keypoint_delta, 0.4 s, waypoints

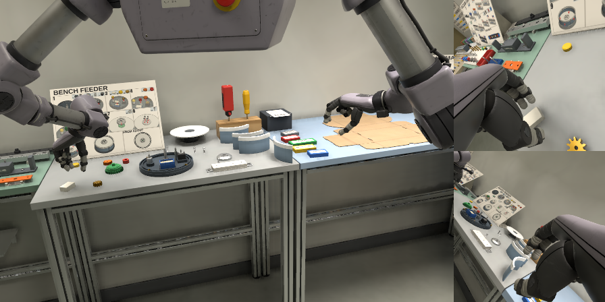R 308 325 1090, -42 83 38, -61 -56 56, 40, tips 15 19 124, 23 74 126, 5 75 125, -11 40 66, -27 38 60. L -514 431 1130, 1 100 0, 92 -1 -38, 40, tips 15 -19 124, 23 -74 125, 5 -74 125, -11 -40 66, -27 -37 59. Base. Camera 503, -2 34 94, 100 6 0

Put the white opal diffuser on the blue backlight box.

R500500500502503498497498503t500499500i500500500m500500500r500500499l500500500 L465523489501500505496499492t500500500i500500500m500500501r500500500l500500501 B500500500
